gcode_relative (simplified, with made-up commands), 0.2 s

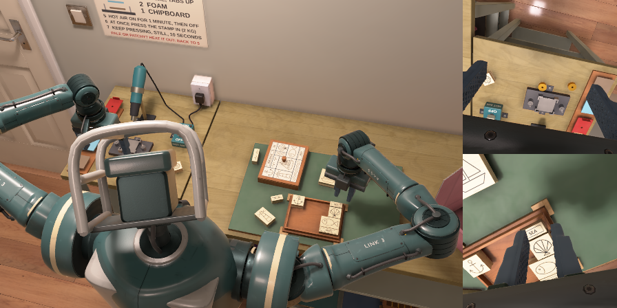R 446 -323 85, 0 0 -100, -26 -96 0, 25. L 342 309 238, 0 0 -100, 0 100 0, 110. Base. Camera -354 -290 1183, 61 22 -77, 27 -96 -6

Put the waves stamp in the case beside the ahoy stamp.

T1 G91 G1 X45.2 Y-18.7 Z-1.2 A0.1 B0.0 C-19.9 S23.8
